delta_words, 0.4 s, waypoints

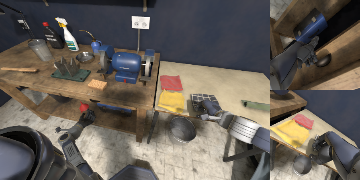R 343 517 302, -9 97 25, 20 -22 95, 24, tips 15 27 125, 21 66 126, 4 67 125, -13 66 121, -27 69 109. L -325 654 412, 23 -33 92, -8 -94 -32, 0, tips 64 -96 80, 20 -45 109, 5 -42 104, -10 -40 101, -26 -39 79. Base. Head 12 48. Camera 1408, 0 74 67, 100 0 0

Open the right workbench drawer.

R right 0 open 1t500500499i500501500m500501500l500500500 L right 5 down 7 away 32 tipaway 1t500500500i500508496m501505497r500507496l502505496 B500500500 E500500
